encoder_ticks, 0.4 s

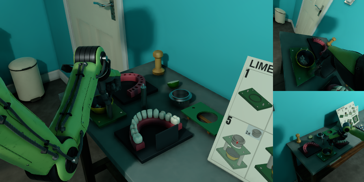R joints 22 3 95 -79 5, 598 -185 87, 1 0 -100, 100 -8 1, 6, tips 12 31 125, 18 59 125, 7 44 70, -10 41 61. Torso joints 759. Base. Camera -161 -483 589, 83 22 -51, 22 -97 -7
2299,2085,3128,1144,2100,6,12,31,125,18,59,125,7,44,70,-10,41,61,759,0,0,2048

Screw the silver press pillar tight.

2299,2085,3128,1144,2100,13,17,26,124,16,65,125,7,44,69,-10,42,61,759,0,0,2048
